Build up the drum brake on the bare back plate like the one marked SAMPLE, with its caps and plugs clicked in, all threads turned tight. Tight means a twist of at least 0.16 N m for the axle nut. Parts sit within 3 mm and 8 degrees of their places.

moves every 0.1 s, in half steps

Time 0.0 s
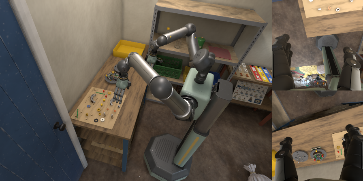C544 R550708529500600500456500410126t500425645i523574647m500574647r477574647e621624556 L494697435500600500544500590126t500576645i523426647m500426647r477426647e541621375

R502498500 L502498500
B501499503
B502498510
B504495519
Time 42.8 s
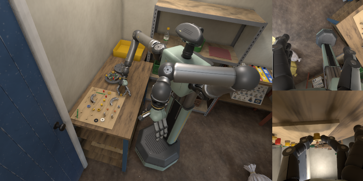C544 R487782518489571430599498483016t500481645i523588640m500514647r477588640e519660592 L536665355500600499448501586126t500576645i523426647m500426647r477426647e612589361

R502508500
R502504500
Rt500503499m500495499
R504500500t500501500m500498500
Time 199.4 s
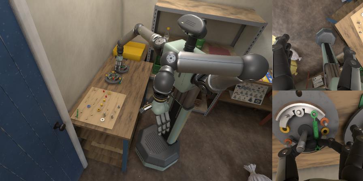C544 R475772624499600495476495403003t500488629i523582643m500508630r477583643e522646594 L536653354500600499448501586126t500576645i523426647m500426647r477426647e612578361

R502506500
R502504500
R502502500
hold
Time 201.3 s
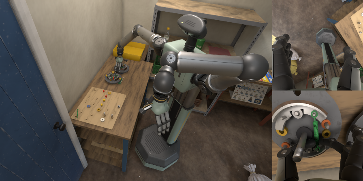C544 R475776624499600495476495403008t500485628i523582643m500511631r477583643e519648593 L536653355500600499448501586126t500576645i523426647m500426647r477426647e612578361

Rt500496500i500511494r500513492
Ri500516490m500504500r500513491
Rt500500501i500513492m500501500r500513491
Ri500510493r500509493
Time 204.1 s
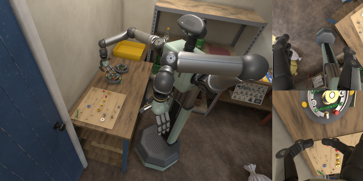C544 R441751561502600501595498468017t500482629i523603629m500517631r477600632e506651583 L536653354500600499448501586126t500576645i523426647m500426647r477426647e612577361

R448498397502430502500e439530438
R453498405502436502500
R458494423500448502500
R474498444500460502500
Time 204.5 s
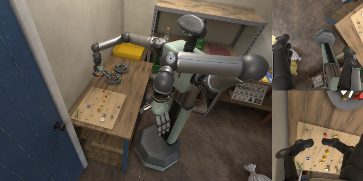C544 R431751542501600502599499512017t500482629i523603629m500517631r477600632e494656570 L536653354500600499448501586126t500576645i523426647m500426647r477426647e612578361

R485498465500474502500
R495498482500488502500
R500498494498496502500
R502498496498498500500
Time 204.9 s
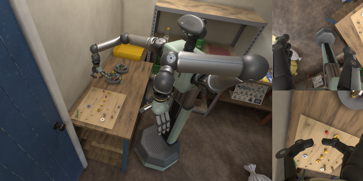C544 R429751538500600501598499521017t500482629i523603629m500517631r477600632e492657567 L536653355500600499448501586126t500576645i523426647m500426647r477426647e612578361

hold
hold
hold
R504496500
R504498500 L504500500
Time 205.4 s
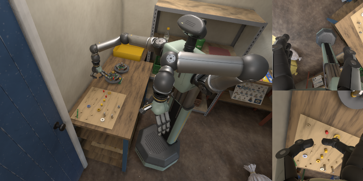C544 R429752538501600501598499521017t500482629i523603629m500517631r477600632e492657567 L536653354500600500448500586126t500576645i523426647m500426647r477426647e612578361

R504508500e498512494 L504510500e494510498
R504524500e498528494 L504526500e494526498
R502536500e496540494 L504538500e494538500
R502536498e496542496 L502538498e494542502
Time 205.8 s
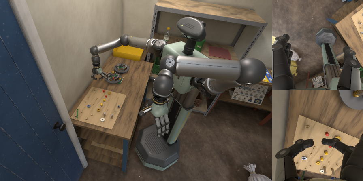C544 R429757538501600501598499521017t500482629i523603629m500517631r477600632e492662567 L536658355500600499448500586126t500576645i523426647m500426647r477426647e612583361

R502528498e498534496 L502528498e494534502
R504512500e498520496 L504514500e494518502
R504500502
hold
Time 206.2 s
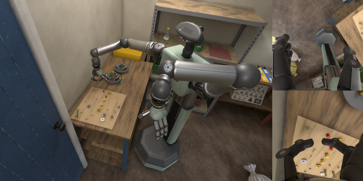C544 R429761538501600501598499521017t500482629i523603629m500517631r477600632e492667567 L535662354500600499448501586126t500576645i523426647m500426647r477426647e612587361

hold
hold
hold
B503503500
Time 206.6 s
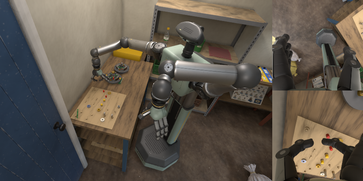C544 R429761538501600501598499521017t500482629i523603629m500517631r477600632e492667567 L536662354500600500448500586126t500576645i523426647m500426647r477426647e612587361

B510510500
B518518500
B526526500
B533533500
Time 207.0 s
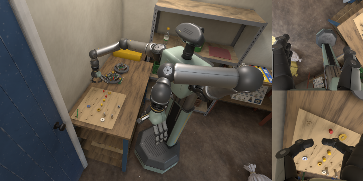C544 R427761529500600501598499521017t500482629i523603629m500517631r477600632e489667557 L533662346500600499448501586126t500576645i523426647m500426647r477426647e609587351

B539539500
B543542500
B545545500
B545545500
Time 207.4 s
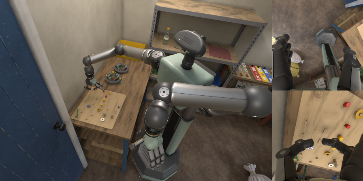C544 R420761503501600501598499521017t500482629i523603629m500517631r477600632e483667531 L527662319500600500448500586126t500576645i523426647m500426647r477426647e603587326

B545544500
B543542500
B540540500
B535535500
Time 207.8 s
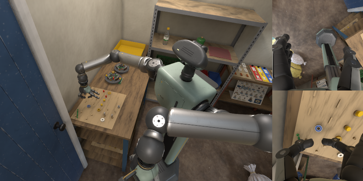C544 R414761477501600501598499521017t500482629i523603629m500517631r477600632e476667506 L520663293500600500448500586126t500576645i523426647m500426647r477426647e597587300

B529529500
R504498504 B522522500
B514514500
hold
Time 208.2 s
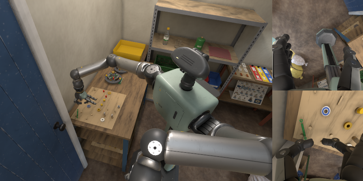C544 R410761462501600502598499521017t500482629i523603629m500517631r477600632e473667492 L517663278500600500448500586126t500576645i523426647m500426647r477426647e594587286

hold
hold
hold
hold
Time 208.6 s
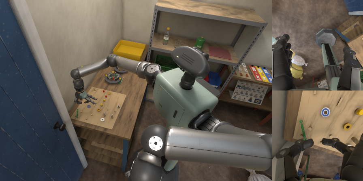C544 R411761464500600501598499521017t500482629i523603629m500517631r477600632e473667492 L517662280500600499448501586126t500576645i523426647m500426647r477426647e593587286

hold
hold
hold
hold
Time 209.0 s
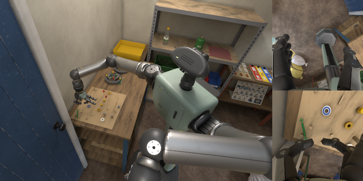C544 R410761462501600501598499521017t500482629i523603629m500517631r477600632e473667492 L517663279500600500448500586126t500576645i523426647m500426647r477426647e593587286

hold
R500502498
R493510492
R485524485
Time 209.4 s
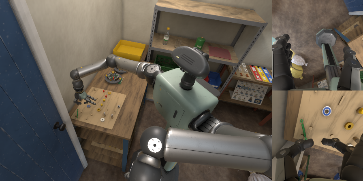C544 R410762462501600501598499521017t500482629i523603629m500517631r477600632e472668490 L517662279500600499448501586126t500576645i523426647m500426647r477426647e593587286

R475538482
R466552476
R460558473500500500500
R462552475
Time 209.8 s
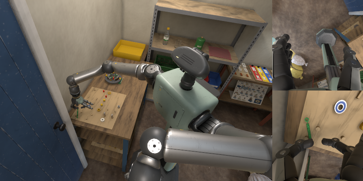C544 R402774458502600501598498521017t500482629i523603629m500517631r477600632e466674477 L517662279500600499448501586126t500576645i523426647m500426647r477426647e593587286

R470542480
R483526487
R494510494
R500502498
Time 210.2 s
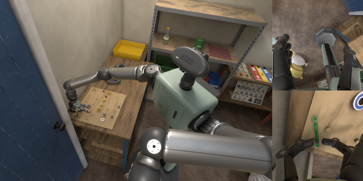C544 R397781455502600501598498521017t500482629i523603629m500517631r477600632e463678465 L517662279500600500448500586126t500576645i523426647m500426647r477426647e593587286

hold
hold
hold
R504504498
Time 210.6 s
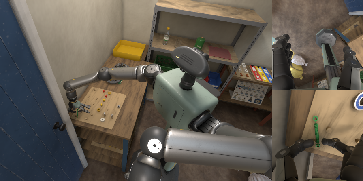C544 R397781455501600501598499521017t500482629i523603629m500517631r477600632e463678465 L517662279500600499448501586126t500576645i523426647m500426647r477426647e593587286

R504512498
R504518498
R504520500
R504520498
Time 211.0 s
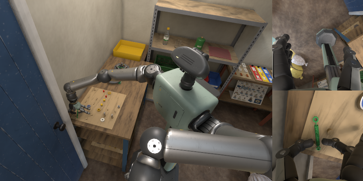C544 R397785454501600501598498521017t500482629i523603629m500517631r477600632e462680461 L517662279500600499448501586126t500576645i523426647m500426647r477426647e593587286

R504516500
R504510500
R506506500
hold
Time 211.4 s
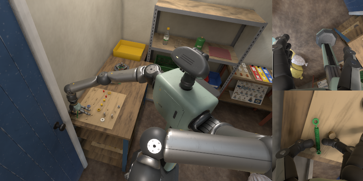C544 R397788454501600501598499521017t500482629i523603629m500517631r477600631e462682458 L517662279500600500448500586126t500576645i523426647m500426647r477426647e593587286

Rt500499500r500502498
Rt500501500m500498500r500503497
Rt500505500m500495500
hold
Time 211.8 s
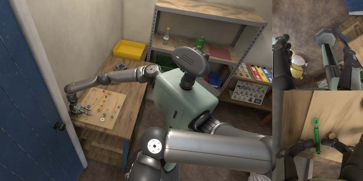C544 R397788454501600501598499521015t500483629i523603629m500515630r477600631e462682458 L517662279500600500448500586126t500576645i523426647m500426647r477426647e593587286

Rm500495500r500503498
Rt500503500m500495500
Rt500503500m500495500
Rt500501500m500498500
Rt500500499i500499501m500498499r500499501
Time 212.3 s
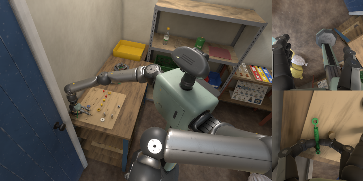C544 R397788454501600501598499521005t500487629i523603629m500510631r477602629e462682458 L517662279500600500448500586126t500576645i523426647m500426647r477426647e593587286

Rt500501498i500495504m500496497r500494505
Ri500494505
Rt500503499i500494505m500495498r500494505
Ri500494505m500496499r500494505
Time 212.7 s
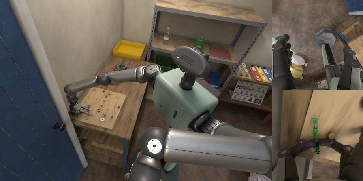C544 R398788454502600501598498521004t500486628i523600632m500508629r477599632e462682457 L517662279500600500448500586126t500576645i523426647m500426647r477426647e593587286

Ri500494505r500494505
Ri500494505r500494505
Rt500503499i500494505r500494505
R500498500i500493505r500494505
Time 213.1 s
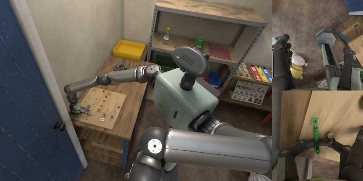C544 R398788454502600501598497521003t500487628i523598634m500508630r477597634e462682457 L517662279500600499448500586126t500576645i523426647m500426647r477426647e593587286

R500494500
R500494500
R500494500t500503499i500495504m500496498
R502492498i500494504
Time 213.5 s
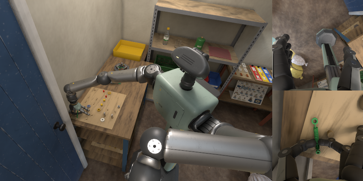C544 R398787454502600502598498521003t500488628i523593637m500508630r477593637e462682458 L517662279500600500448500586126t500576645i523426647m500426647r477426647e593587286

R502484500
R504476502i500498501m500495498
R504466502i500498501
R506462502i500498501
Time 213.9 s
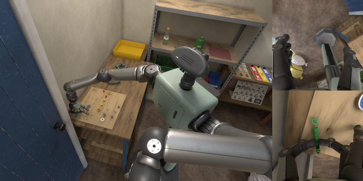C544 R397783454501600501598498521003t500488629i523588640m500508630r477590639e462679464 L517662279500600499448501586126t500576645i523426647m500426647r477426647e593587286

R509464507500496500500
R511468513500492500500i500497502
R514476523500490500500
R519484535500486500500
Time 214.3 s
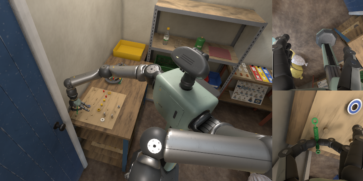C544 R399776457501600501597498526003t500488629i523586642m500508631r477590639e464675471 L517662279500600500448500586126t500576645i523426647m500426647r477426647e593587286

R525492546500480498500
R530496554500476498500
R532498560500472500500
R533498564500468500500
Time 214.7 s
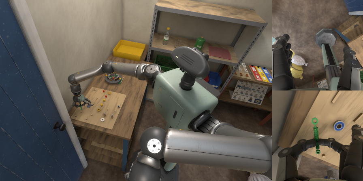C544 R404775469502600502590498543003t500488629i523585642m500508631r477590639e468673482 L517662279500600500448500586126t500576645i523426647m500426647r477426647e593587286

R535498570502466500500
R535496570502464500500
R535496570500462498500
R535498568500464498500
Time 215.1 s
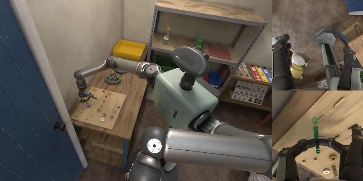C544 R411775485502600503575496566003t500488629i523585642m500508631r477590639e474670493 L517662279500600500448500586126t500576645i523426647m500426647r477426647e593587286

R535498570502464500500
R533496570502462500500
R533498570500464500500
R535502568500466500500
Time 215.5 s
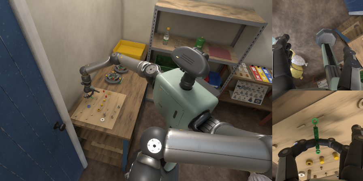C544 R417775500502600504554495584003t500488629i523585642m500508631r477590639e480666501 L517662279500600500448500586126t500576645i523426647m500426647r477426647e593587286

R533506566502468500500
R530510560502472500500
R526516552500476500500
R523520542500480502500
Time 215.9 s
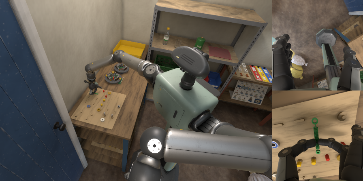C544 R423778514502600505534495594003t500488629i523585642m500508631r477590639e485665505 L517662279500600499448500586126t500576645i523426647m500426647r477426647e593587286

R518520533502486502500
R514516523500490500500
R509510511500494500500
R507504508
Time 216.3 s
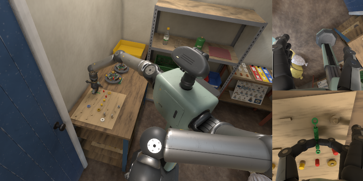C544 R426782520501600506526494596003t500488629i523585642m500508631r477590639e486666506 L517662279500600499448501586126t500576645i523426647m500426647r477426647e593587286

R504500504
hold
hold
hold
R502504498
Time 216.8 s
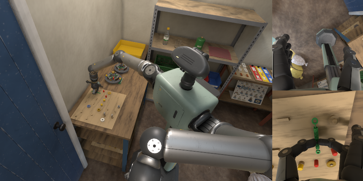C544 R426782520501600506526494596003t500488629i523585642m500508631r477590639e486666506 L517662279500600499448501586126t500576645i523426647m500426647r477426647e593587286

R502510498
R502512500500498500500
R502512500
R502512498
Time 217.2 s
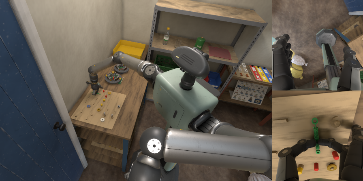C544 R426786520501600506525494597003t500488629i523585642m500508631r477590639e485668505 L517662279500600499448500586126t500576645i523426647m500426647r477426647e593587286

R504508500
Ri500500499m500495497
R502500498t500502499m500496498
Rt500501499m500499499r500501500
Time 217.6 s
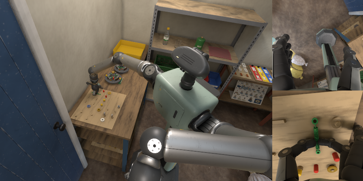C544 R426787521501600506525494597002t500488629i523586641m500508630r477590639e484669504 L517662279500600499448501586126t500576645i523426647m500426647r477426647e593587286

Rt500499500i500501500m500501500
Ri500503499
Rt500498500i500499501m500501500r500501500
Rt500498500m500501500r500498501
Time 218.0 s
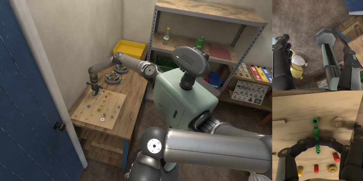C544 R426787520501600506525494597005t500487629i523588640m500509630r477591638e484669504 L517662279500600499448500586126t500576645i523426647m500426647r477426647e593587286

Rt500496500m500504500r500499501
Rt500494500i500504498m500508500r500503498
Rt500495500i500511493m500507500r500509493
Rt500497500i500512491r500507495
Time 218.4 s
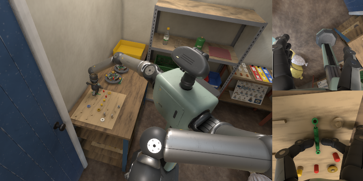C544 R426787520501600506525494597016t500482629i523594636m500516630r477592638e484669504 L517662279500600499448501586126t500576645i523426647m500426647r477426647e593587286

Ri500509492r500509493
Ri500507494r500508493
Ri500507494r500507494
Ri500507494
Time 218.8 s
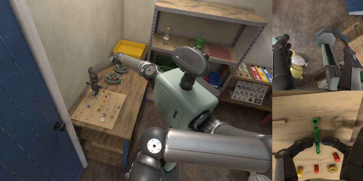C544 R426787520501600506525494597018t500481628i523600631m500517631r477598633e484669504 L517662279500600499448501586126t500576645i523426647m500426647r477426647e593587286

Ri500504497
Rr500504496
hold
R504498500r500504496
R508498497r500504496
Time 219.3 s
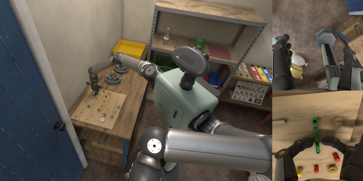C544 R426787520501600506525494597018t500481628i523603629m500517631r477599632e484669504 L517662279500600499448500586126t500576645i523426647m500426647r477426647e593587286

R512496497r500504496
R516496497502502500500
R518496497
R512498495
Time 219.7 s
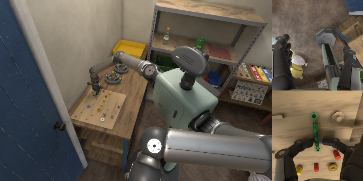C544 R429787520501600507526493596018t500481628i523603629m500517631r477599633e486667506 L517662279500600499448501586126t500576645i523426647m500426647r477426647e593587286

hold
R502502500r500504496
hold
hold
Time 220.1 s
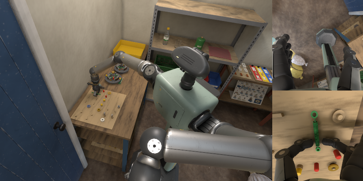C544 R429787519501600507526493596018t500481628i523603629m500517631r477599633e486667506 L517662279500600500448500586126t500576645i523426647m500426647r477426647e593587286

R504500500t500501501m500498500
Rt500504501m500495500r500504496
Rt500504501
Rt500504501m500495500
